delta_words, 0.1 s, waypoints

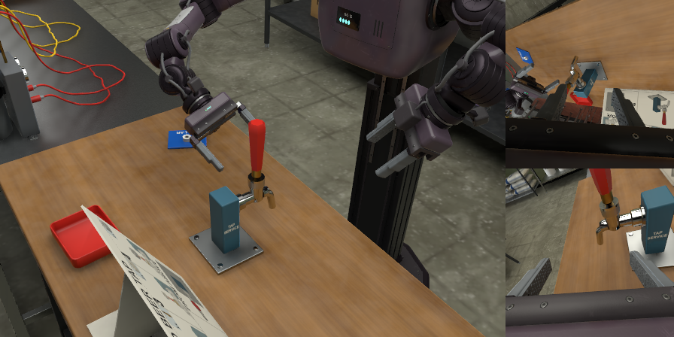R -25 673 944, 66 47 -59, -74 27 -62, 110. L 218 540 748, -54 81 23, 10 33 -94, 62. Base. Camera 812, 0 61 79, 100 0 0

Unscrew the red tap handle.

R right 1 up 1 tipaway 0 L left 72 up 17 away 40 tipnear 2 cw 25 tipleft 6 B500500500
